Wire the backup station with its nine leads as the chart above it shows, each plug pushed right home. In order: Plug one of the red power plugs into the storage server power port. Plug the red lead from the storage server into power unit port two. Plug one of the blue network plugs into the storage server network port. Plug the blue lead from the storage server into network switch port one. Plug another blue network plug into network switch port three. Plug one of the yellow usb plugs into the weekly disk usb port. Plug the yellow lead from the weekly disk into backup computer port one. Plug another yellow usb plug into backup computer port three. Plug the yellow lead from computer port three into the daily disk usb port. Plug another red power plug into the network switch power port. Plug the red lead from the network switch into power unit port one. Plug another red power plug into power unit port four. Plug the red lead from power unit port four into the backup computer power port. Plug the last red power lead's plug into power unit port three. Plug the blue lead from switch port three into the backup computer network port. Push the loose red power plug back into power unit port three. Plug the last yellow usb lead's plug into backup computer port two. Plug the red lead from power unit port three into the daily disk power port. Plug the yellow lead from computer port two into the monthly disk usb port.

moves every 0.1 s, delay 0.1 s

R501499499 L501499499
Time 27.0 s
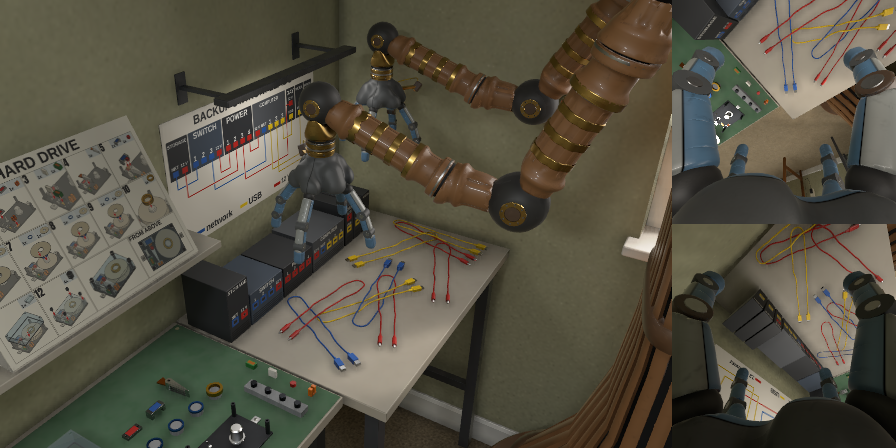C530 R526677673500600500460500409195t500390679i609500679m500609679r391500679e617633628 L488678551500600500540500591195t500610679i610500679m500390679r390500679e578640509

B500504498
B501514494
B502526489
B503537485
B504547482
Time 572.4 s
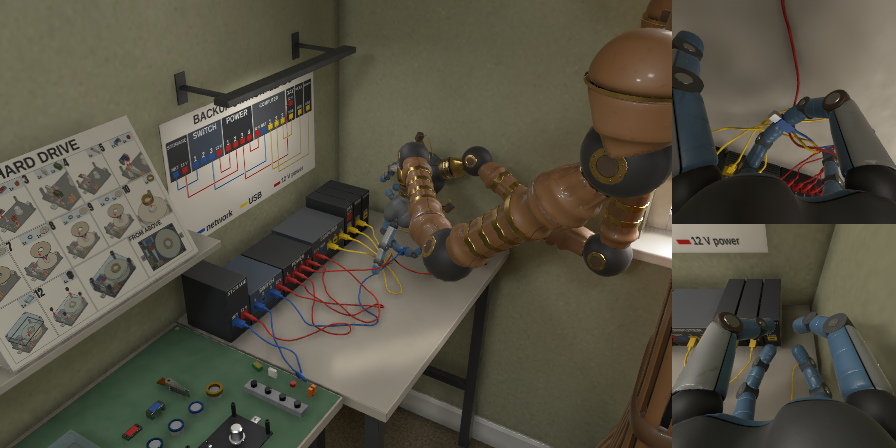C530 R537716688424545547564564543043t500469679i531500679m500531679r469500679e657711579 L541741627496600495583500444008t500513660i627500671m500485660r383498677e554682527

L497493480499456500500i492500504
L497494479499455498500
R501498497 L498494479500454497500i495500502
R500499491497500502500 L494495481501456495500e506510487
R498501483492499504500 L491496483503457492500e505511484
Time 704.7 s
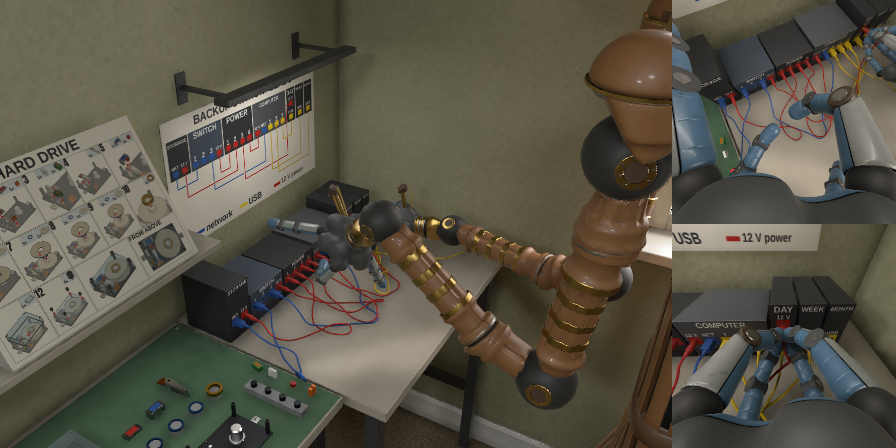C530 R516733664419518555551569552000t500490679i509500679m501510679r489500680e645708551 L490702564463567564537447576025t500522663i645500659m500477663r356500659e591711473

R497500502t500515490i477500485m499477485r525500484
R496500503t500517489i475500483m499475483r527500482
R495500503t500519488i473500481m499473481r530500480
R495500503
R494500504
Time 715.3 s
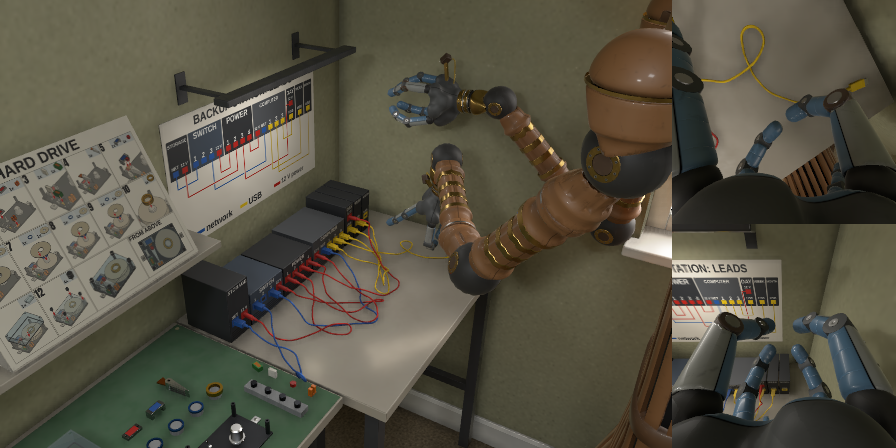C530 R539648677416514553546570554042t500469679i531500679m500531679r469500679e669706605 L566741645501598520549482585014t500517663i644500660m500483663r354500657e567688527

hold
L500501500499500500500t500501500m500499500
L499505501498499501500
L497511503495498502500
L496517505492498502500
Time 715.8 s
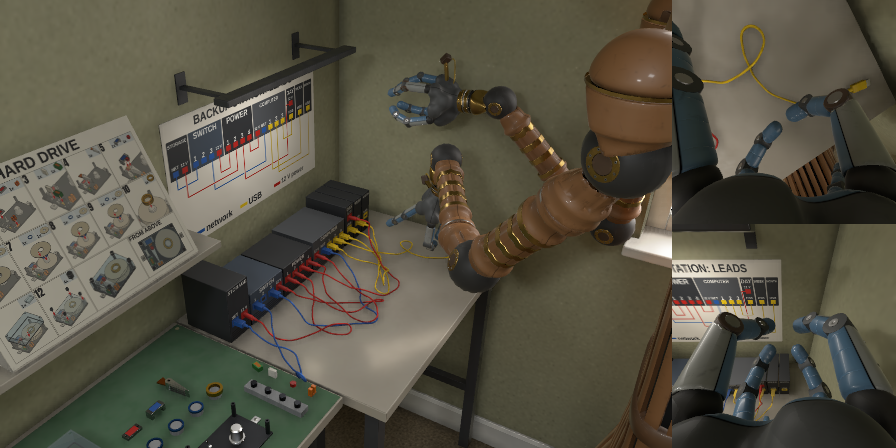C530 R539648677416514553546570554042t500469679i531500679m500531679r469500679e669706605 L566743646500599517548485587016t500518663i644500660m500482663r354500657e567685531

L496521507491497502500
L496523506492497502500
L497521503495498502500
L498516500498499502500
L500511499499500501500
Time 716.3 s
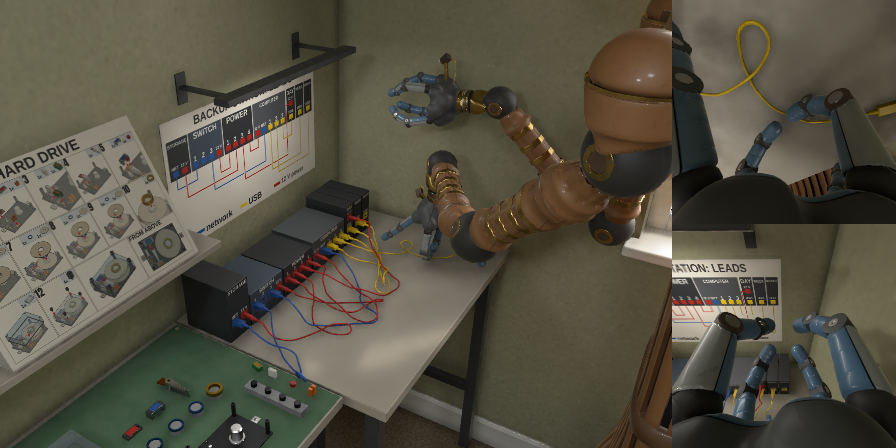C530 R539648677416514553546570554042t500469679i531500679m500531679r469500679e669706605 L564756649496600502544500590016t500518663i644500660m500482663r354500657e570676543

L500506499
L500504498t500496500i502500498m500505500r501500501
L500504498t500496501m500504501
hold
Lt500497501i503500497m500503501
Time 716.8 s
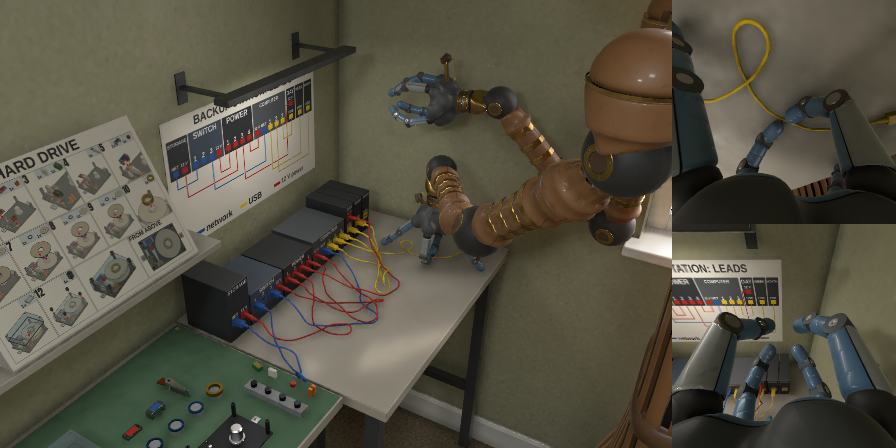C530 R539648677416514553546570554042t500469679i531500679m500531679r469500679e669706605 L563758649496600502544500590006t500513661i643500661m500487661r352500656e570675544

Lt500497501m500503501
Lt500497501m500503501
L501503497t500497502m500503502
Lt500497502m500503502
Lt500497501m500503501
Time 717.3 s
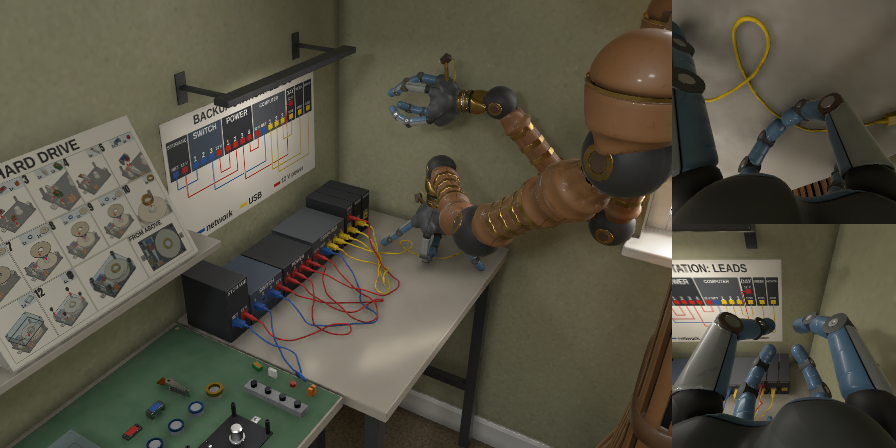C530 R539648677416514553546570554042t500469679i531500679m500531679r469500679e669706605 L563758649496600502544500590000t500508662i642500661m500491662r353500656e570675544

Lt500501500m499500500
Lt500495496i502500498m500509494r504500504
Lt500489491i499500501m500517486r507500506
Lt500485488i495500504m500522481
Li493500506r508500507
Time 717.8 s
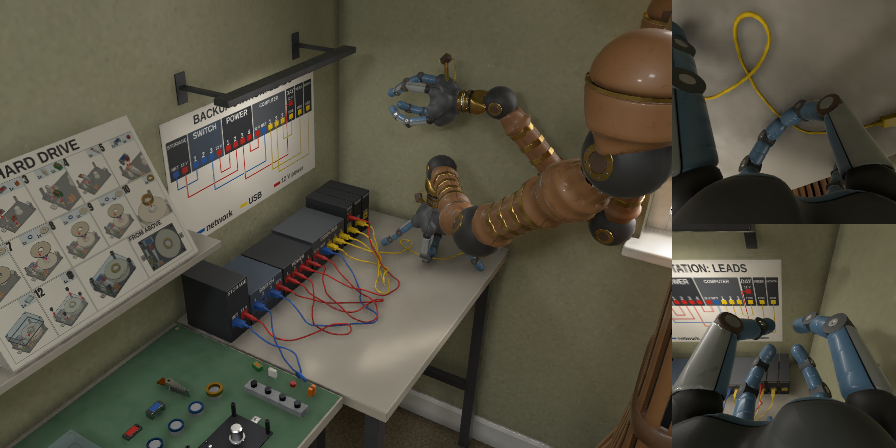C530 R539648677416514553546570554042t500469679i531500679m500531679r469500679e669706605 L563758649496600502544500590000t500508662i640500663m500492662r354500657e570675544

Li492500506
Li493500505
Li495500503r508500507
Lr509500507
Li497500502r510500508
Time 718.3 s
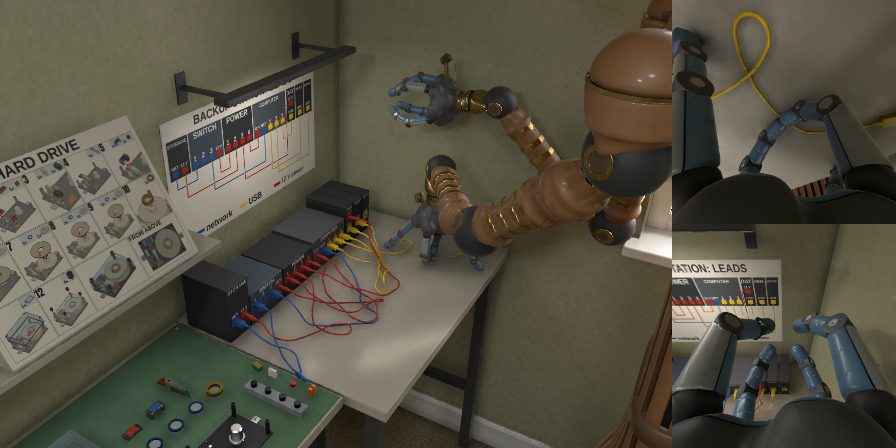C530 R539648677416514553546570554042t500469679i531500679m500531679r469500679e669706605 L563757649496600502544500590000t500507662i631500669m500492662r355500658e570675544

hold
L501503497r508500506
L501499496
L501492496
L501485495r508500506
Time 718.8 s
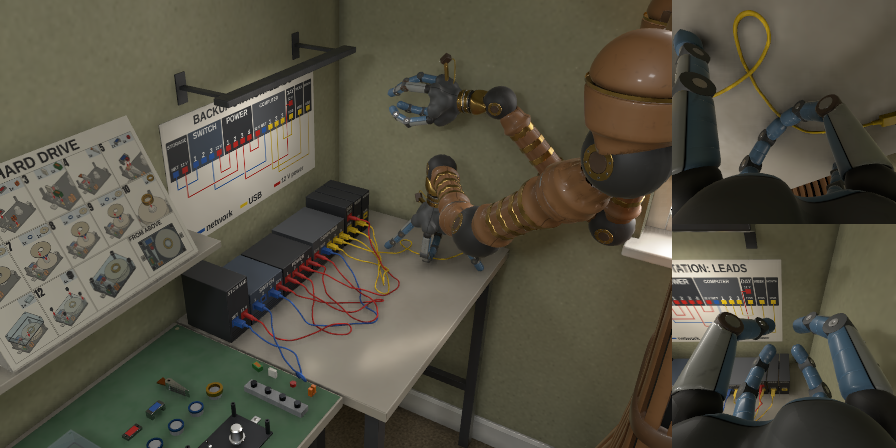C530 R539648677416514553546570554042t500469679i531500679m500531679r469500679e669706605 L564757648496600502544500590000t500507663i628500671m500492662r358500661e570676543

L502479492r508500506
L503477487r508500505e492506489
L504480479r508500505
L504485471r508500505
L504491464r508500505
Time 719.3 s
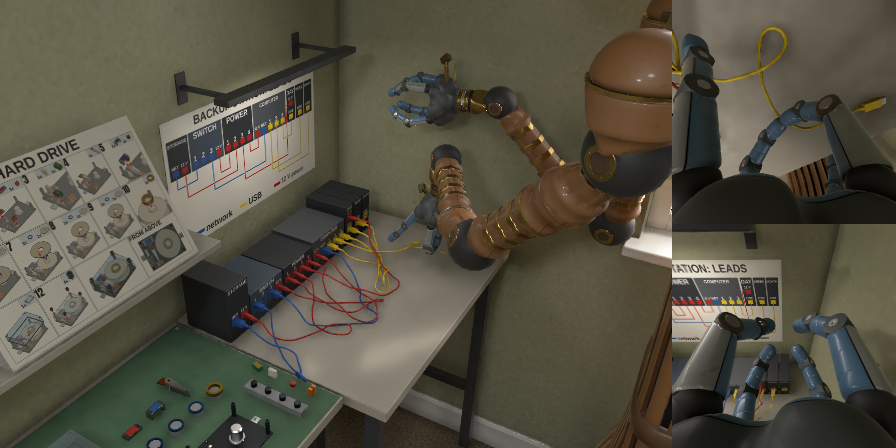C530 R539648677416514553546570554042t500469679i531500679m500531679r469500679e669706605 L565746641495600503544500590000t500507663i626500673m500492662r370500669e567683533

L503495460r508500505
L500498458r508500504
L497500458r508500504
L493501458r506500503
L489501458r504500502
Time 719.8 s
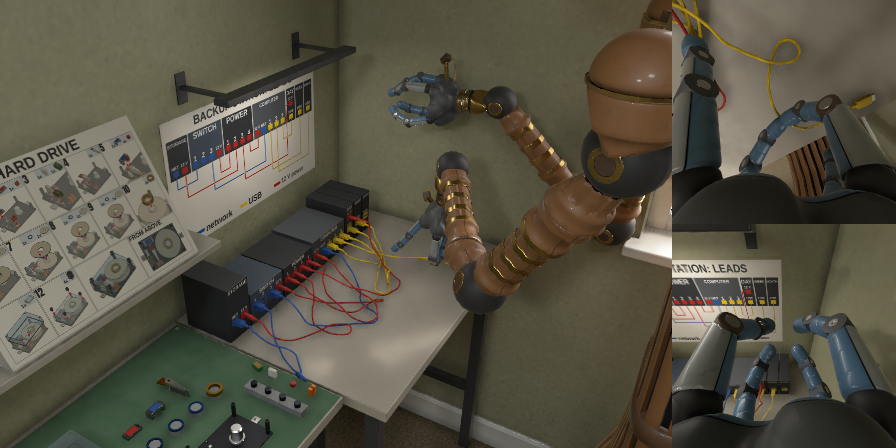C530 R539648677416514553546570554042t500469679i531500679m500531679r469500679e669706605 L564744620495600503544499590000t500507663i626500673m501492662r382500676e570697513

L487503459e504515469
L487505461
L488507465
L489511470
L490514475
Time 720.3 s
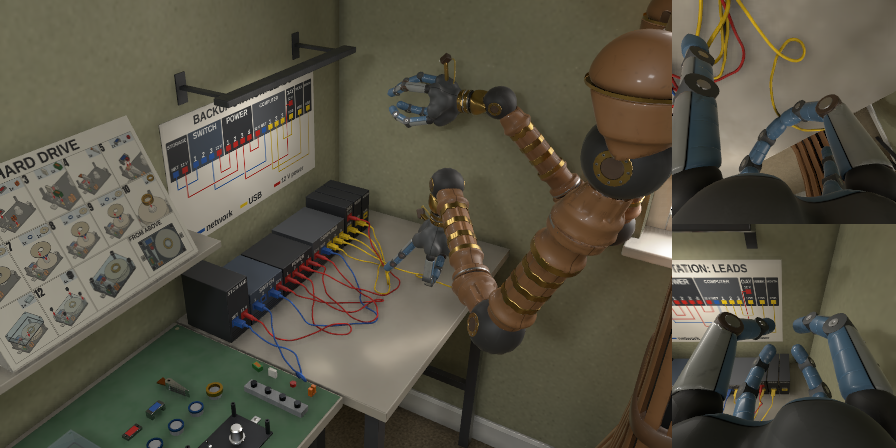C530 R539648677416514553546570554042t500469679i531500679m500531679r469500679e669706606 L557747599496600503544499590000t500507663i626500673m501492662r384500677e575705496

L492514481
L494511486
L496508491
L497504495t500488489i505500496m499519483r497500499
L499502497t500498494m499507491r486500493
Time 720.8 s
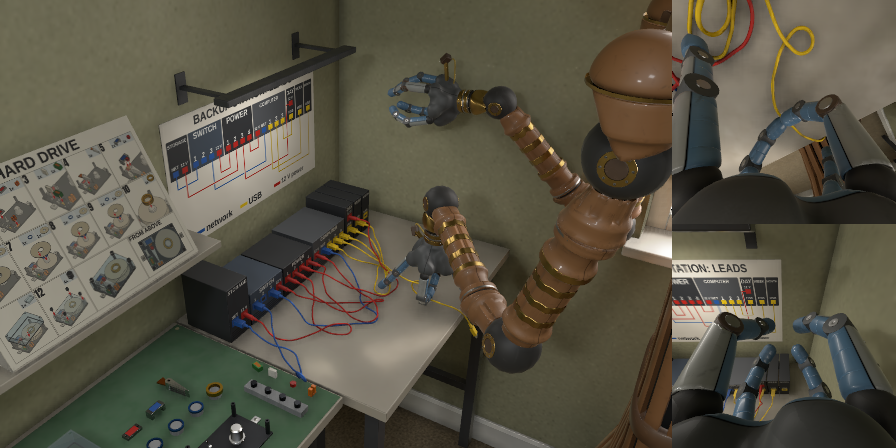C530 R539648677416514553546570554042t500469679i531500679m500531679r469500679e669706606 L554753592496600502544500590000t500507663i626500673m501492662r384500677e579707491

Lt500509499i513500490m499493498r483500491
Lt500513501i521500483m500487501r479500487
Lt500514503m500485503r484500489
Lt500507502m500491503r487500490
Lr492500493
